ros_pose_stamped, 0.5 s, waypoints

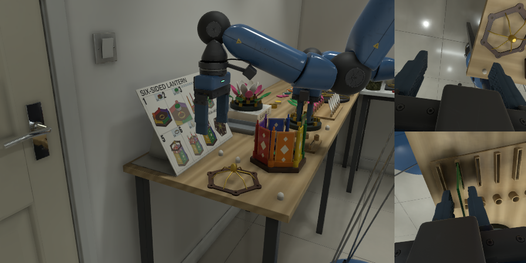R 376 -116 119, 0 0 -100, 100 -1 0, 24. L 482 417 235, 0 0 -100, 0 -100 0, 94. Base. Camera 126 1092 489, 48 -81 -34, -86 -51 0
right_pose: {position: {x: 0.3757, y: -0.1165, z: 0.1189}, orientation: {x: -0.710, y: -0.704, z: 0.000, w: 0.001}}
right_gripper: {position: 0.0244}
left_pose: {position: {x: 0.4825, y: 0.4174, z: 0.2348}, orientation: {x: -1.000, y: 0.000, z: 0.000, w: 0.000}}
left_gripper: {position: 0.0940}
base: {forward: 0.0000, left: 0.0000, turn_left: 0.000}

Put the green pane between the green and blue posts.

right_pose: {position: {x: 0.3756, y: -0.1162, z: 0.0894}, orientation: {x: -0.711, y: -0.704, z: -0.001, w: 0.000}}
base: {forward: 0.0001, left: 0.0000, turn_left: 0.000}
